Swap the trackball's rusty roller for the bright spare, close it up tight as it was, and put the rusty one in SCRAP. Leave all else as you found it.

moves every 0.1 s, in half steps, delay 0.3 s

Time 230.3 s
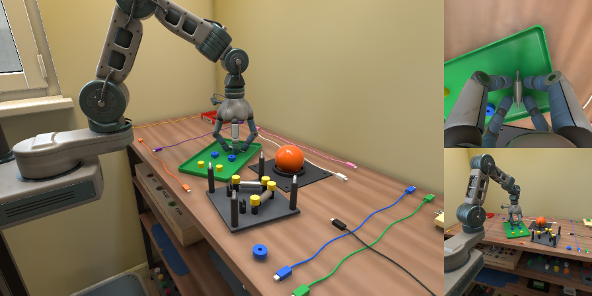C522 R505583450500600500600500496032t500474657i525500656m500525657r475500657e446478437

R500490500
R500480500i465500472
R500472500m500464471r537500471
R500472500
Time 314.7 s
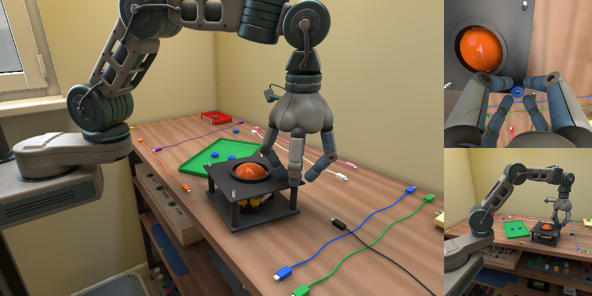C522 R531564368500600500597500476032t500475657i526500657m500526657r474500657e464489395

R500500500500392500500
R500500500500392500500
R500498500500392500500
R500498500500392500500
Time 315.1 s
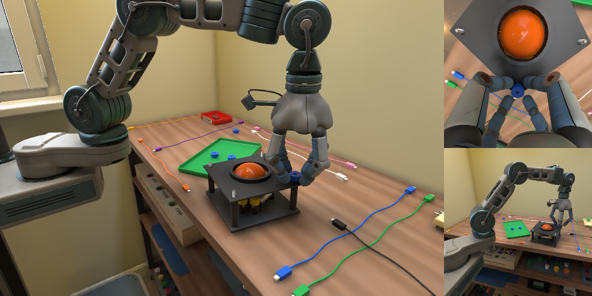C522 R531564368500600500585500552032t500475657i526500657m500526657r474500657e464488393

R500500500500392500500
R500500500500392498500
R500500500500392498500
R498498500500392500500
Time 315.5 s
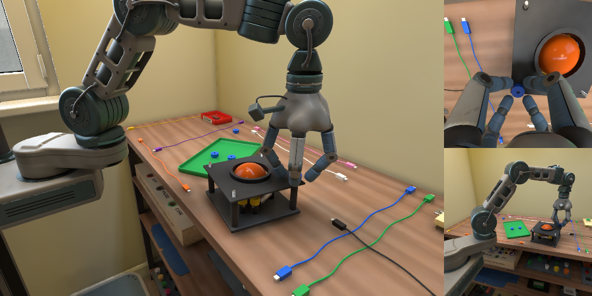C522 R531564368500600500523500597032t500475657i526500657m500526657r474500657e463488391

R498500500500398500500
R500500500500436500500
R500500500500476500500
hold
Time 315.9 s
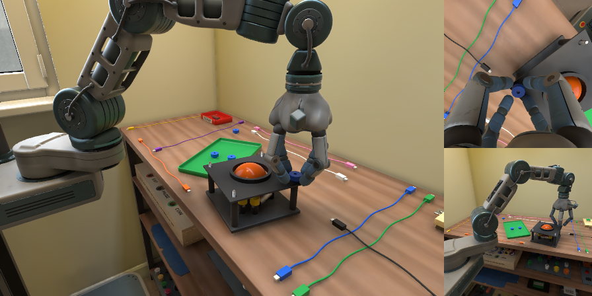C522 R531564368500600500447500585032t500475657i526500657m500526657r474500657e462487388

hold
hold
hold
hold
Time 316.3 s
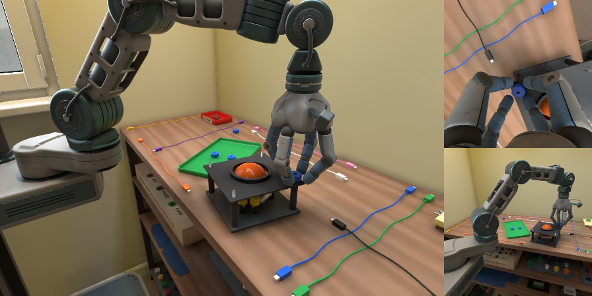C522 R531564368500600500425500566032t500475657i526500657m500526657r474500657e462487388

R500502500
hold
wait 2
Rt500504500i495500500m500496500r504500500
hold
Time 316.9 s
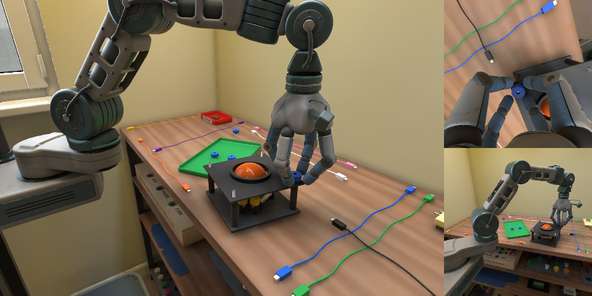C522 R531564368500600500425500566032t500475657i526500657m500526657r474500657e462487388

Rt500505500i495500500m500496500r504500500
R500498500500508500500t500505500i495500500m500496500r504500500
R500500500500546500500t500505500i495500500m500496500r504500500
R500500500500586500500t500499500i499500500m500496500r504500500
R498500502500608500500t500502500i497500499m500499500r501500500
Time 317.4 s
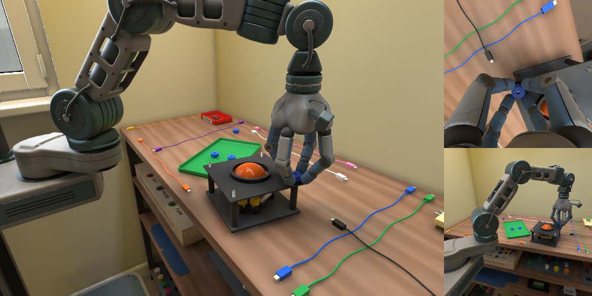C522 R531564368500600500425500566024t500479657i522500658m500522657r478500657e462487388

R500500502500612500500t500506497i490500495m500493496r507500496
R500500500500610500500t500512495i483500492m500486493r514500493
R500500502500610500500t500513493i480500490m500483491r517500491
R500500502500612500500i481500490
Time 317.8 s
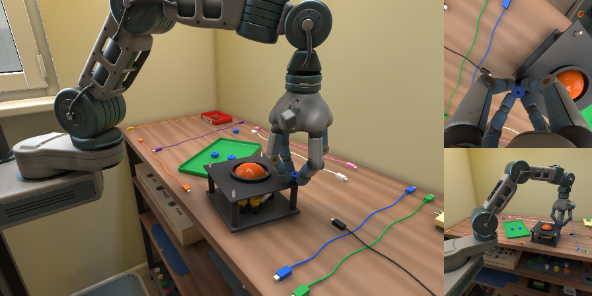C522 R531564368500600500478500598021t500480658i520500658m500520658r480500658e462487389

R500500502500612500500
R500500502500610502500
R500498502500610502500
R500498502500610500500
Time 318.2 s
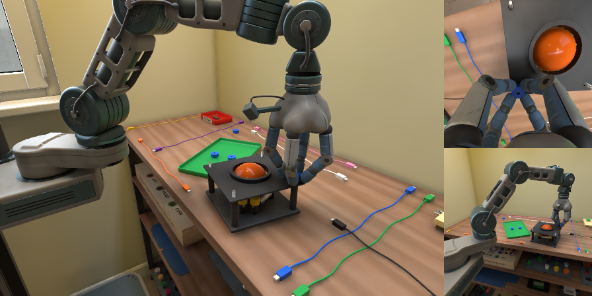C522 R531564368500600500555500583018t500482657i519500657m500519657r482500657e463488391

R500500502500612500500
R500500502500612500500
R500500502500610500500
R500498502500610500500
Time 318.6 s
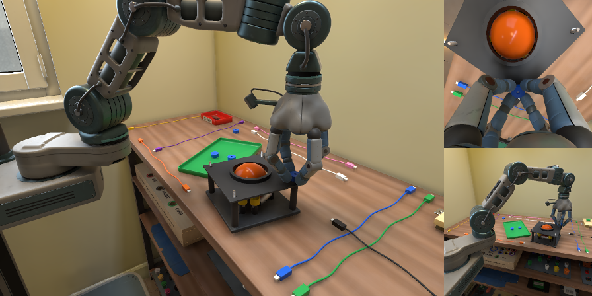C522 R530564368500600500598500518018t500482657i518500657m500519657r482500657e464488394

R502498500500610500500
R502500500500612500500
R500500500500612500500
R500498500500610500500
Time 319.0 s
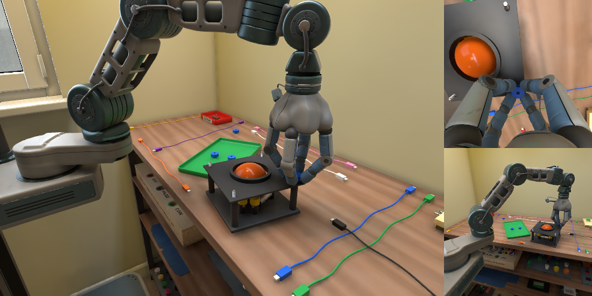C522 R530564368500600500581500441018t500482657i518500657m500519657r482500657e464489395

R500498500500610500500
R500500500500612500500
R500500500500612500500
R500500500500610500500
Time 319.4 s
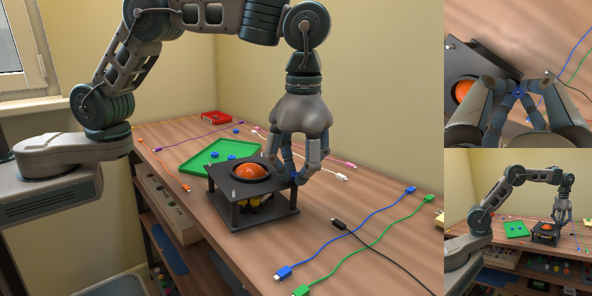C522 R530564368500600500523500403018t500482657i518500657m500519657r482500657e465491397

R500498500500610500500
R500498500500612500500
R500500500498612500500
R500500500498612500500
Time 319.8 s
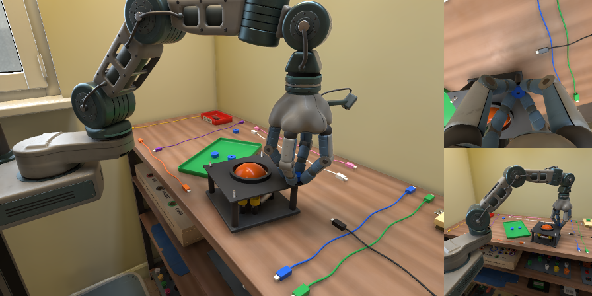C522 R531564368500600500437500422018t500482657i518500657m500519657r482500657e465492398

R500500500500604500500
R500500500500566500500
R500498500500526500500
hold
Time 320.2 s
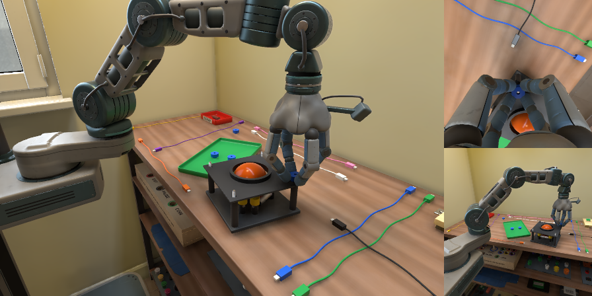C522 R531564368500600500400500492018t500482657i519500657m500519657r482500657e466493399

R500500500500502500500
Rt500509496i486499493m500487494r513499494
Rt500503499i495500498m500496498r504500498
Rt500499500i501500500m500501500r499500500
Rt500497500i503500500m500503500r497500500
Rt500495500i505500500m500505500r495500500
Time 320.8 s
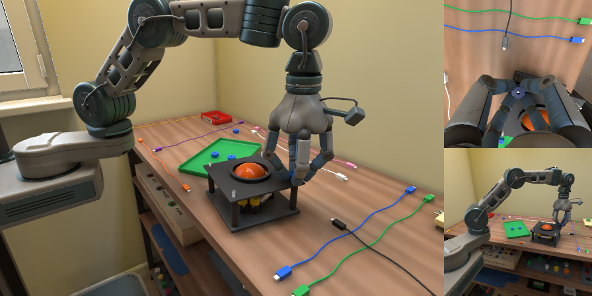C522 R531564368500600500401500511018t500482657i519500658m500519657r481500657e466494400

Rt500489500i511500500m500511500r489500500
Rt500491500i509500500m500508500r492500500
Rt500495500i505500500m500504500
Rm500501500
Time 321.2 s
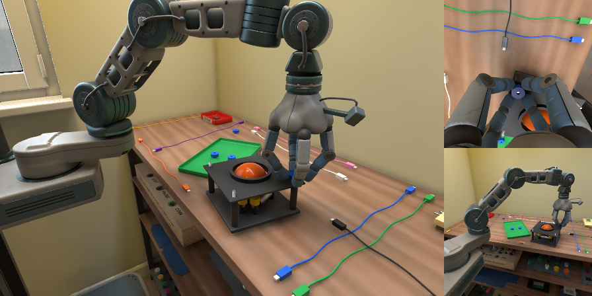C522 R531564368500600500401500512028t500477657i523500658m500524657r477500657e466494399

hold
R500496500
R500488500
R499478504500498500500
R491468516500484500500
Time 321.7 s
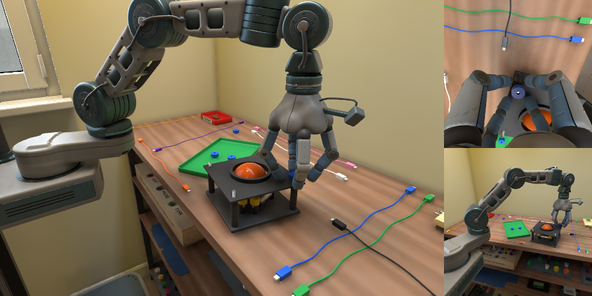C522 R531564368500600500401500512041t500470657i530500658m500530657r470500657e466494400

R484464534500468500500
R475474553500448500500
R470486567500434500500e465470551
R465492574500426500500e462472556
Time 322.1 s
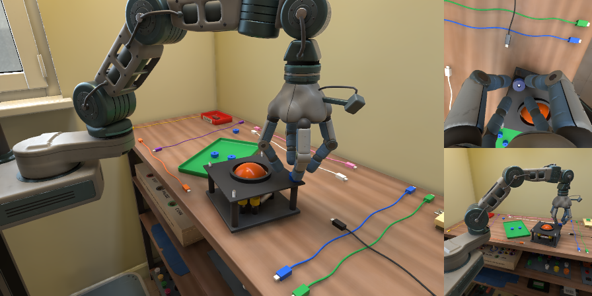C522 R530559370500600500400500504041t500470657i530500658m500530657r470500657e465492400

R463496576500426500500
R465500574500426502500
R465502574500426502500
R467504573500426500500
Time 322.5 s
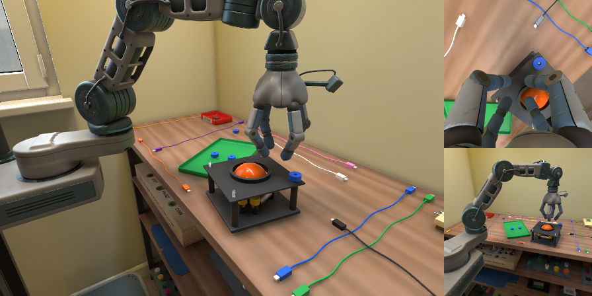C522 R523556385501600500410501457041t500470657i530500658m500530657r470500657e457486410

R465506574500426500500
R465510574500426502500
R465514574500426502500
R465518574500426500500
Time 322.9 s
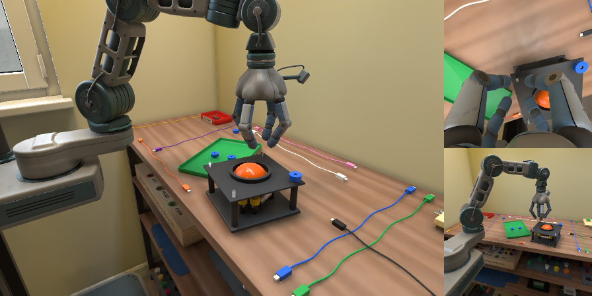C522 R516557400501600500445500417041t500470657i530500658m500530657r470500657e449480421

R465522574500426500500
R465530574500426502500
R469540571500428502500
R472548558500442500500
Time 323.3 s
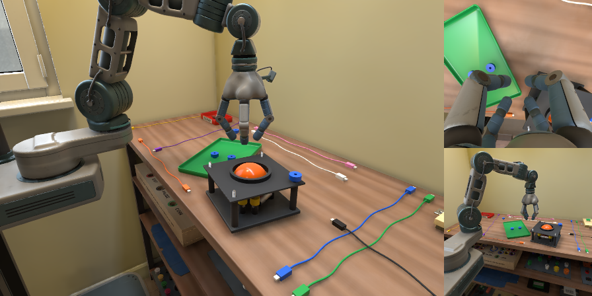C522 R508560416501600500496500400041t500470657i530500658m500530657r470500657e441477429

R479552543502458500500
R488544525502476500500
R496532509500490500500
R498516502
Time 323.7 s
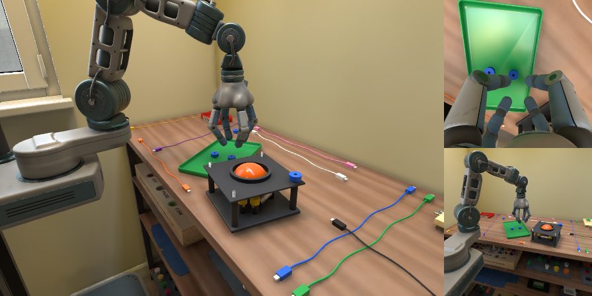C522 R502569429500600499542499409041t500470657i530500658m500530657r470500657e436475435

hold
R500500500500500500500
hold
hold
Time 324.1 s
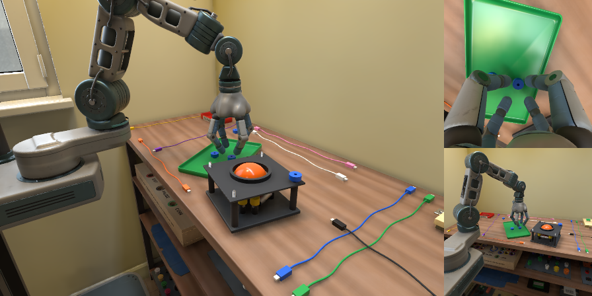C522 R501575432500600500549500413041t500470657i530500658m500530657r470500657e437476436

R502506500
R502514500
R500524500
R498532500
R500528500
R500520500
R500510500
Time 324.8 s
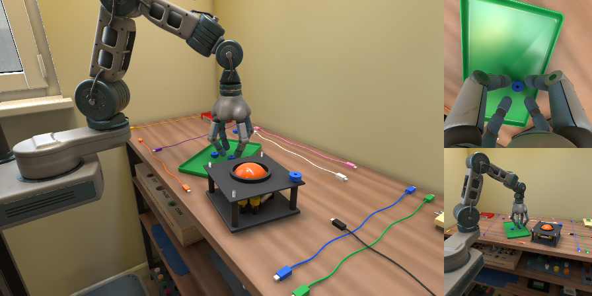C522 R501578432500600500549500413041t500470657i530500658m500530657r470500657e439476436

hold
hold
Rt500505500i494500500m500495500r504500500
hold
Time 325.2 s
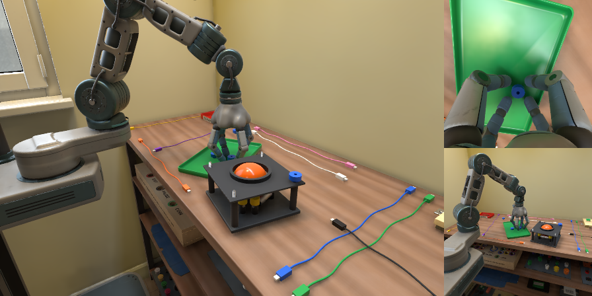C522 R501582432500600500549500413041t500470657i530500658m500530657r470500657e441478436

Rt500505500i494500500r504500500
Rt500505500i494500499m500495500r504500500
Rt500505500i494500499m500495500r504500500
Rt500505500i494500500m500495500r504500500
Rt500505500m500495500r504500500
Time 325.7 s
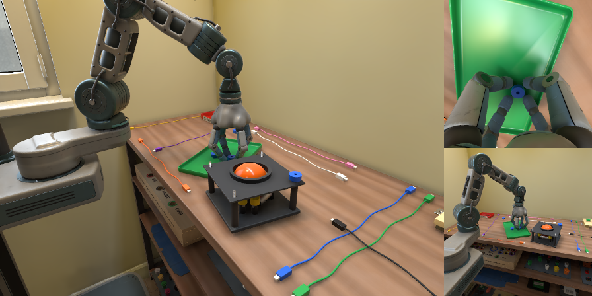C522 R501582432500600500549500413032t500475658i525500658m500526657r474500657e441477436

Rt500505500i495500500m500495500r504500500
Rt500501499i498500499m500499499r501500499
Rt500505497i493500496m500493496r506500497
Rt500508495i488500493m500487493r512500494
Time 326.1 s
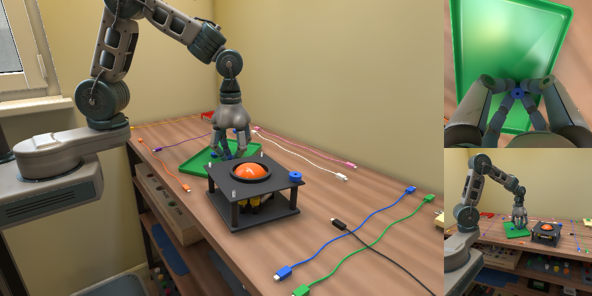C522 R501582432500600500549500413022t500480658i519500658m500521657r478500657e441477436

Rt500510495i485500492m500484492r515500493
R500498500m500485493
R500488500
R500476498500498500500
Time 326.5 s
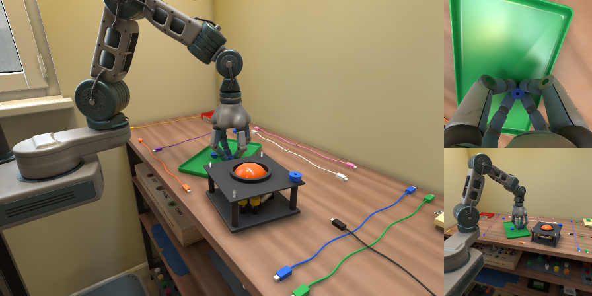C522 R501582432500600500549500413019t500482657i517500657m500520657r479500657e441477436

R500458490500488500500
R500444478500474500500
R499442462500454500500
R499448449500436502500
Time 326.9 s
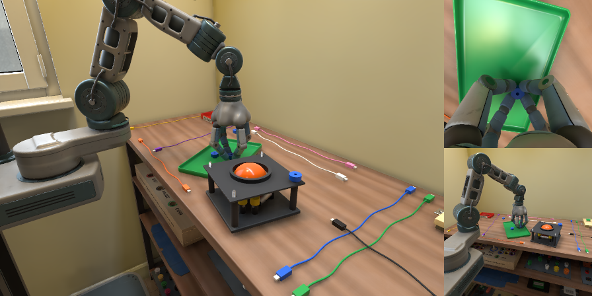C522 R501581432500600500549500413018t500482657i517500657m500519657r480500657e440477436

R500458445500428502500
R501466443500428500500
R499472443500428500500
R499476443500426500500
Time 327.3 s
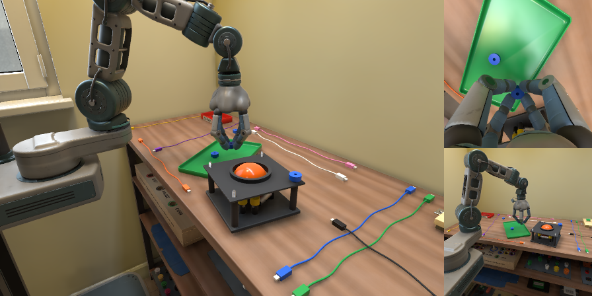C522 R501568424500600500574500433018t500482657i517500657m500519657r480500657e435474432

R499480443500426502500
R499482443500428502500
R499484443500428500500
R499484441500426500500
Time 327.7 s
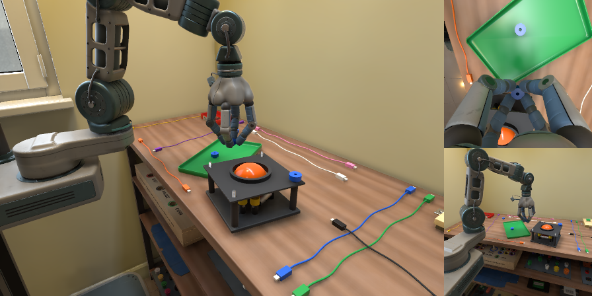C522 R501562412500600500598500480018t500482657i517500657m500519657r480500657e434473426

R499486443500426500500
R499488443500428500500
R499490443498428500500
R499492443498426500500
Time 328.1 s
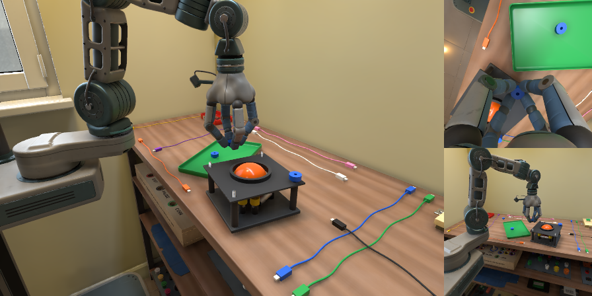C522 R501558400500600500595500533018t500482657i517500657m500519657r480500657e434473419

R499492443500426500500
R499492443500428500500
R499494443500428500500
R499496443500426500500
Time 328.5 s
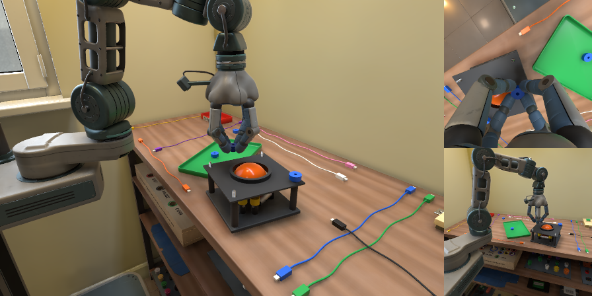C522 R500556388500600500565500576018t500482657i517500657m500519657r480500657e435473412

R499498443500426500500e508502468
R498500443500428500500e508502468
R498502443500428498500e507504464
R499506443500428498500
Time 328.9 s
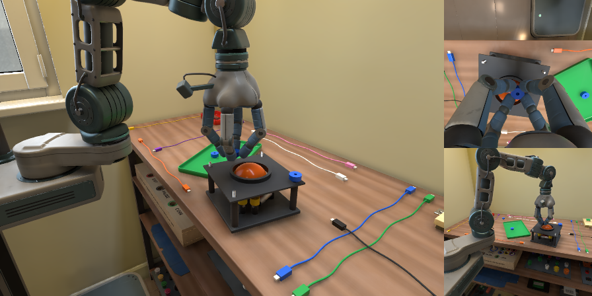C522 R500555376500600500517500599018t500482657i517500657m500519657r480500657e436473404

R500510445500430500500
R499514453500438500500
R498516468500456500500
R499516482500476498500
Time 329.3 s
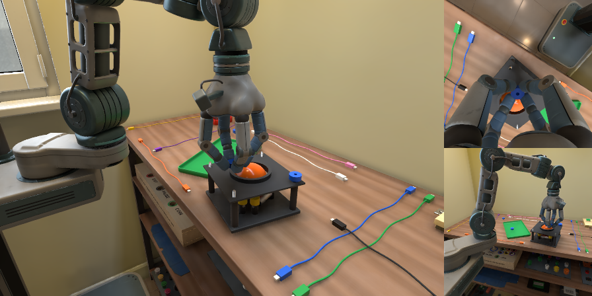C522 R500555364500600500464500593018t500482657i517500657m500519657r480500657e438474396

R501510494
R500504498500498500500
hold
hold
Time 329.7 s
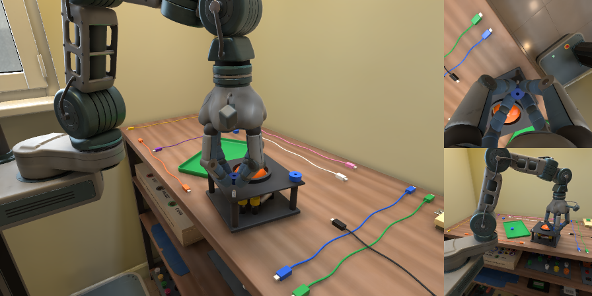C522 R500559356500600500436500576018t500482657i517500657m500519657r480500657e439475391

R500506500
R500512498
R500516498
R500516498
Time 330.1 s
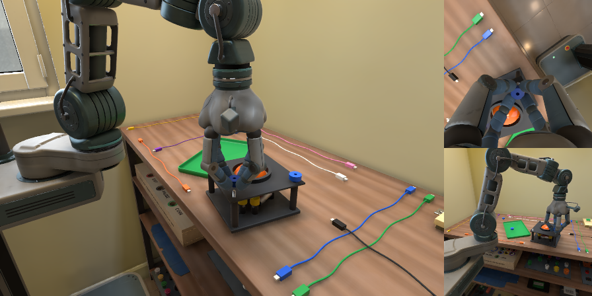C522 R500559356500600500435500576018t500482657i517500657m500519657r480500657e439475390

R498514500
R500512500
R500508500
hold
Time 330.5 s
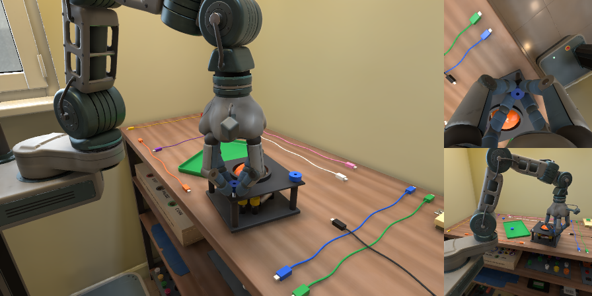C522 R500562356500600500435500576018t500482657i517500657m500519657r480500657e440475390

hold
R500502502500546500500t500510495i484500492m500483491r516500492
R500502502500592500500r517500491
R502502502500612500500i483500491m500482490
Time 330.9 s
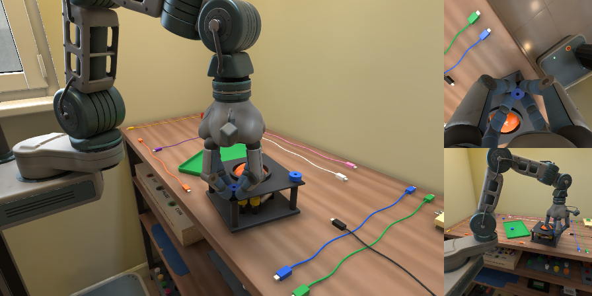C522 R500564356500600500435500576018t500482657i517500657m500519657r480500657e440475390

R502502502500614500500m500482491
R502502502500616500500
R504502501500616500500
R504502501500614500500
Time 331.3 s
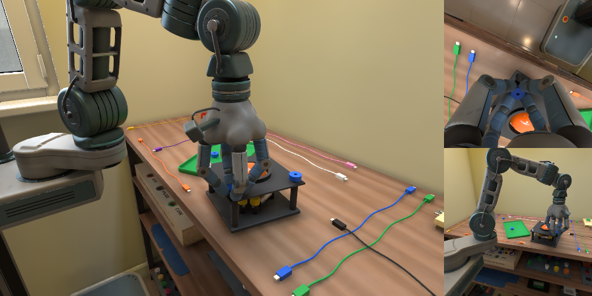C522 R499564356500600500491500600018t500482657i517500657m500519657r480500656e441475391

R504502499500614500500
R504502499500616500500
R504502499500616500500
R504502499500616500500
